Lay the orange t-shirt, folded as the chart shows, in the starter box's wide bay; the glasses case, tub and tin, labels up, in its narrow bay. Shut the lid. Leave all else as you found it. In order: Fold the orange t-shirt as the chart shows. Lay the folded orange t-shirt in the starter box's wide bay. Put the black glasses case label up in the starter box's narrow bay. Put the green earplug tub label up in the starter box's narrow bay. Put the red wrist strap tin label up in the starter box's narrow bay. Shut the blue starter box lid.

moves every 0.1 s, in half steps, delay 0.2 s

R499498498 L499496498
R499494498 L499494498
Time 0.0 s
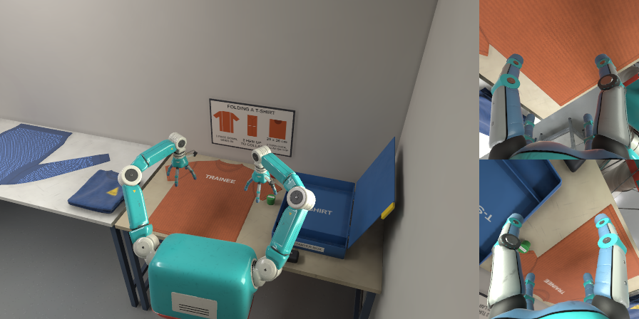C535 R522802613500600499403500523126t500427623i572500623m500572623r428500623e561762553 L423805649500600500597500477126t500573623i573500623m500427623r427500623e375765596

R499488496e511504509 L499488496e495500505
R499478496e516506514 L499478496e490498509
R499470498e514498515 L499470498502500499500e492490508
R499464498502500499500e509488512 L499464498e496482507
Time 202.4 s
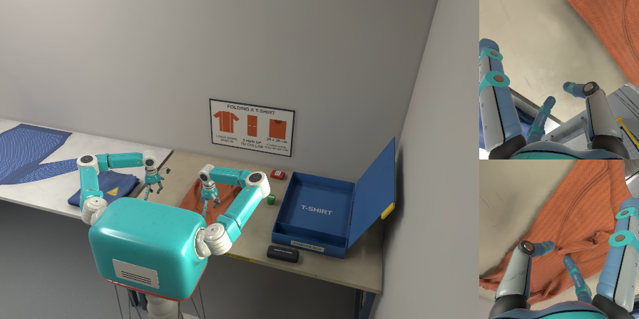C535 R463832622501600504405500532024t500481623i596500608m500519623r404500609e521764577 L383833653500600500595500469022t500518623i596500609m500483623r404500608e315774629

R556494499504500499500
R558494496
R558494496503500497500
R558494496
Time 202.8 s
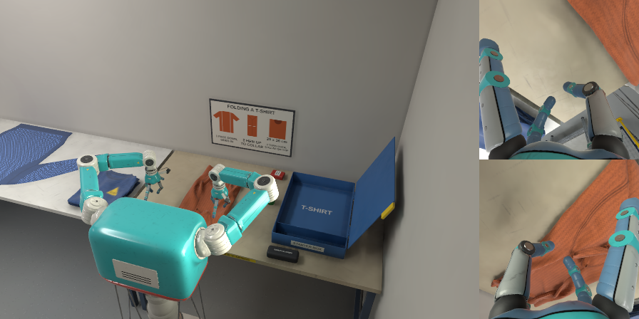C535 R474832622501600506405499532024t500481623i596500608m500519623r404500609e527764572 L383833653500600500595500469022t500518623i596500609m500483623r404500608e315774629

R557496494502500499500e528494468
R551496494502500499500
R541496495504500499500
R528496497
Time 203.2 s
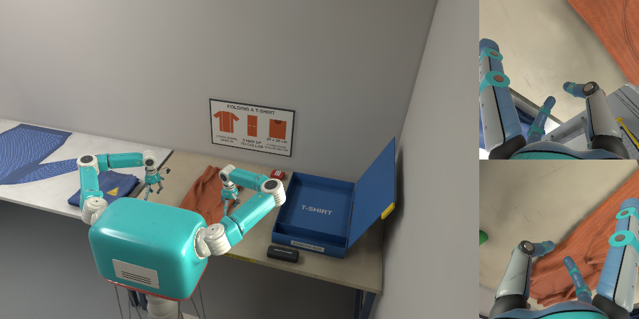C535 R487831621502600508405500531024t500481623i596500608m500519623r404500609e534764564 L383833653500600500595500469022t500518623i596500609m500483623r404500608e315775629

R518498496
R508498498
hold
hold
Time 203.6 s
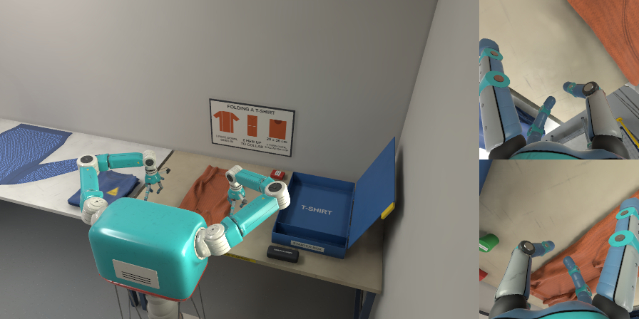C535 R494831621503600510405500531024t500481623i596500608m500519623r404500609e537763560 L383833653500600500595500469022t500518623i596500609m500483623r404500608e315775629

R496498499t500503499m500496498 L506498498t500498499m500504498
R492502502t500512494i497500503m500483491r503500502 L513498496t500494497i498500502m500510495r502500501
R485506505498500501500t500504499i499500500m500494498r501500500 L523500493t500498499i500500499m500504498r501500500
R477510505496500501500t500511494i497500503m500483491r503500503 L531502492t500494497i497500502m500509496r502500501
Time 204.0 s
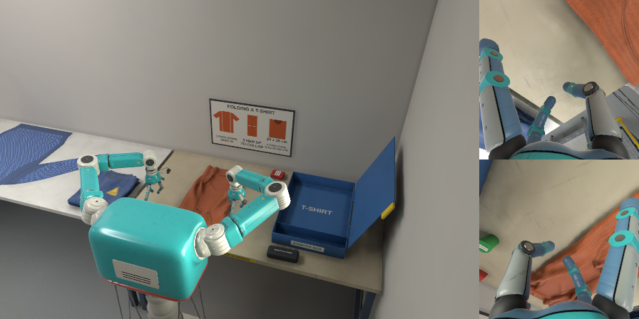C535 R493831621503600509405500531021t500483622i596500608m500517622r404500609e537764560 L384833652500600500595500469019t500517623i596500609m500484622r404500608e316775629

R471514507496500501500t500495504i501500499m500507505r498500498 L539506492t500490495i496500503m500513493r504500503
R467518508496500501500t500503499i501500499m500496499r500500501 L545510490t500489494i495500504m500515491
R467520508496500501500t500493504i503500497m500511506r499500499 L546512487t500506504i503500498m500490505r499500499
R467522508496500501500r498500498 L544514488r497500498
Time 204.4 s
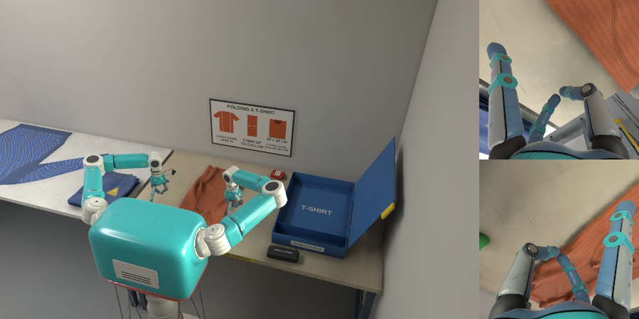C535 R487835623502600506405500531006t500488621i594500611m500508620r405500610e533766566 L393835651500600500595500469000t500507618i589500615m500497616r408500611e324777632

R466522507496500501500i503500497r498500498 L544518488i506500495
R468524506496500501500i502500498 L543520488
R470526505496500501500 L538520488i503500497m500498501r499500499
R470526505496500501500e476512522 L536522488i503500497
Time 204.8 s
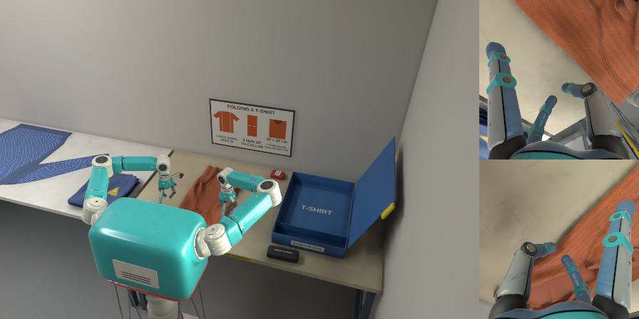C535 R480841625501600503405500531017t500484623i593500611m500515623r404500609e528770572 L403840648500600500595500469018t500515623i592500612m500485623r405500609e333780634

R470526505496500501500i502500498 L536524488i505500495
R470526505 L534526487i506500494
R470528503i502500498 L534530487
R471530501i504500496 L532532488
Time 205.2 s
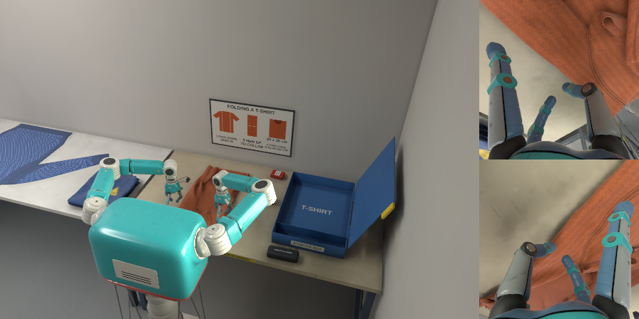C535 R474847626500600500405500532018t500484623i592500612m500515623r404500608e523774577 L411846646500600500595500469019t500516623i592500612m500484623r404500609e341783634

R479532500 L526536490i503500497
R487532500 L517538493i503500497
R493528498 L509534495
R497524499 L502528499
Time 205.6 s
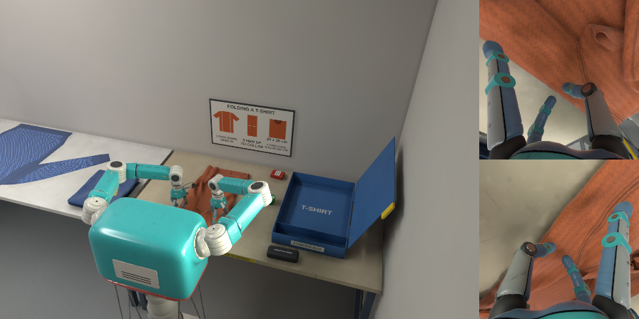C535 R469855627500600500405500532018t500484623i592500612m500515623r404500608e519778579 L417854644500600500595500469019t500516623i593500611m500484623r404500608e347788634

R499518498 L499520498
R499510498 L499512498
R499504498 L499506498
Rm500501500
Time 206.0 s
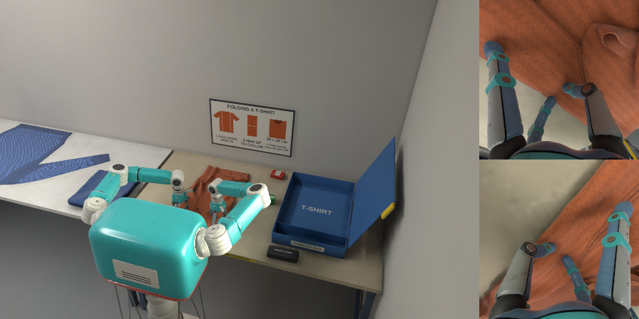C535 R468859627500600500405500532017t500484623i592500612m500515623r404500608e519781580 L417859644500600500595500469019t500516623i593500611m500484623r404500608e347791634

hold
Rt500499501
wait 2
Rm500502501
L500500500
Lt500501500
Rm500502501 L499500498
hold
Rt500498500
hold
R498500494t500498501 L498500494
R496498489 L496500489m500499500
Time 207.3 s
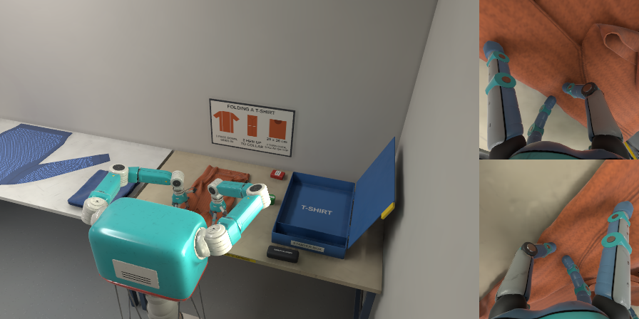C535 R468860627500600500405500532018t500484623i592500612m500516623r404500608e518781580 L417860644500600500595500469019t500516623i593500611m500484623r404500608e348792634

R495498483 L493500483
R493500479m500502502 L491500478
R492500475 L492500475
R491500473m500502501 L491500473
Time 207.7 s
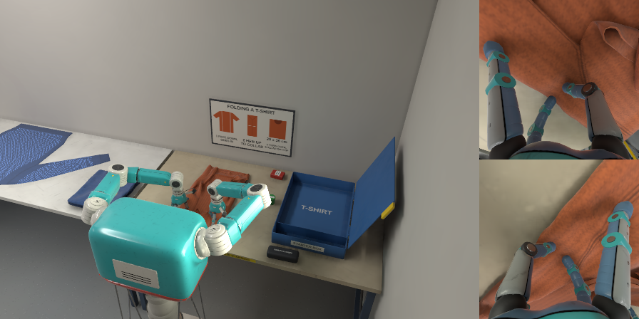C535 R467859624500600501405500532019t500484623i592500612m500516623r404500608e519781579 L416860641500600500595500469019t500516623i593500611m500484623r404500608e346792634

R491500473e505494496 L491500473t500501501
R491500473e505494496 L491500473
R491500473e507496496 L491500473
R494500475498500501500e507500496 L490500476
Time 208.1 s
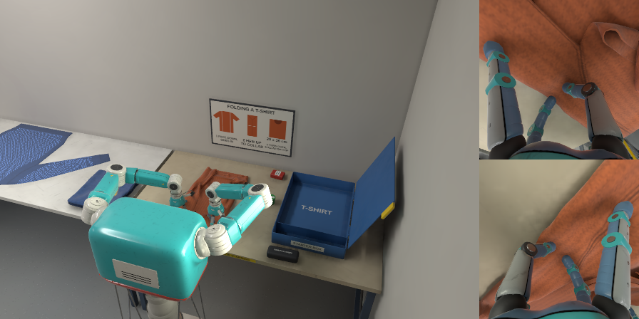C535 R466859619500600501405500532019t500484623i592500612m500516623r404500608e521780578 L415860636500600500595500469019t500516623i593500611m500484623r404500608e344791634

R494500481e505500496 L492500482
R496500487 L496500487
Rt500499500
hold
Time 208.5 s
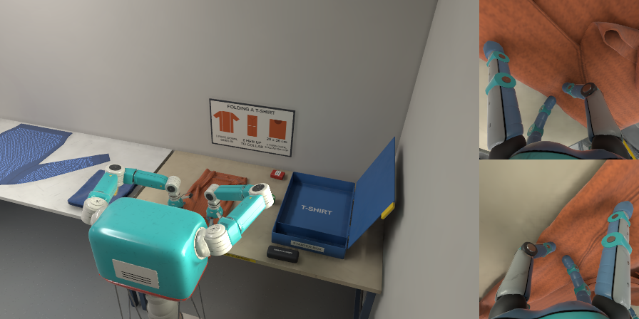C535 R465859615500600500405500532019t500484623i592500612m500516623r404500608e521779578 L413860632500600500595500469019t500516623i593500611m500484623r404500608e343792634

hold
Rm500503500
Lm500499501
Rt500494500m500507500 Lt500506501m500495501
R499492498t500485500m500516500 L499494498t500515500m500486501
R499484498t500483500m500517500 L499484498t500517500m500484500
R499472498t500486500m500514500 L501472497t500515500m500488500
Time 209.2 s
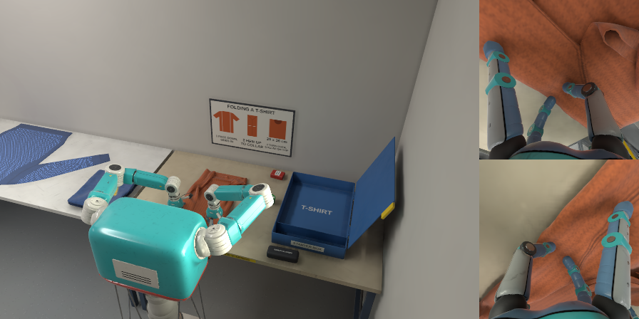C535 R465859615500600500405500532029t500479623i592500612m500521623r404500608e521779578 L413860632500600500595500469027t500520623i593500611m500480623r404500608e343791634

R499462498500498500500t500498500m500502500 L499462498500498500500t500504500m500497500
R503456503500488500500t500503500m500497500 L499456503500488500500t500497500m500501500
R507454508500478500500t500505500m500495500 L497452511500478500500t500495500m500503500
R514454517500474500500 L498452521500474500500t500496500
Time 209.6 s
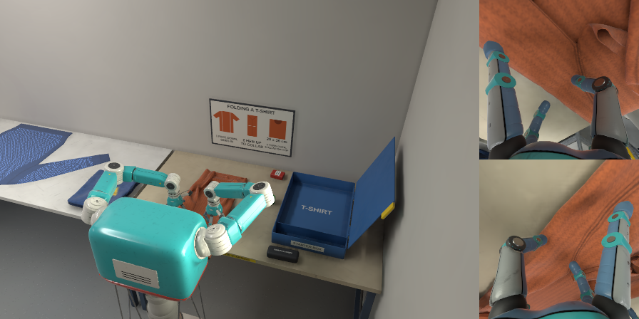C535 R465852615500600500404500528049t500469623i592500612m500531623r404500608e522775577 L413853633500600500596500472048t500532623i593500611m500470624r404500608e342788634

R522454524500472500500 L498454532500472500500
R529458531500470500500 L496456541500470500500
R530460535500470500500 L498458545500470500500
R529464537500470500500 L500464546502470499500
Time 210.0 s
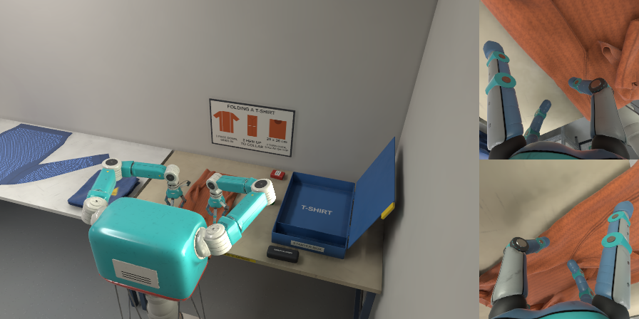C535 R469843621500600500400500506043t500472623i592500612m500528623r404500608e524771575 L413843640500600500600500494042t500528623i593500611m500472623r404500608e341783634

R527468538502470499500 L500468546502470499500
R524474534501472497500 L503472543500472500500
R521478533499472498500 L506476538500472500500
R519480532500470500500e488492508 L507478536500470500500
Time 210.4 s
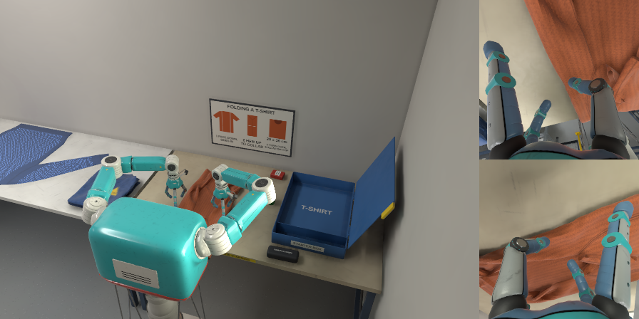C535 R475836629500600500401500484043t500472623i592500612m500528623r404500608e523769576 L413836650500600500599500516042t500528623i593500611m500472623r404500608e342779635

R517480532500470500500 L507480536502470499500
R516480531500470500500 L507480536502472499500
R516480531500470500500 L509480535500472500500
R517482532502472499500 L508482533501470502500
